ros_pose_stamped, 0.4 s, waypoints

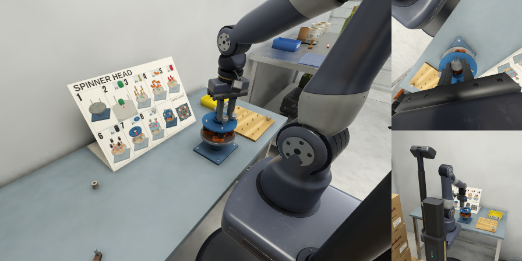R 309 -47 981, -1 -1 -100, 49 87 -1, 24. Base. Camera 43 424 1314, 51 -62 -60, -76 -65 3
pose: {position: {x: 0.3093, y: -0.0466, z: 0.9810}, orientation: {x: -0.252, y: -0.968, z: 0.003, w: 0.002}}
gripper: {position: 0.0243}
base: {forward: 0.0000, left: 0.0000, turn_left: 0.000}

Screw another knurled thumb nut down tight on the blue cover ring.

pose: {position: {x: 0.3095, y: -0.0436, z: 0.9696}, orientation: {x: -0.220, y: -0.975, z: -0.001, w: 0.001}}
gripper: {position: 0.0005}
base: {forward: -0.0002, left: -0.0008, turn_left: 0.000}
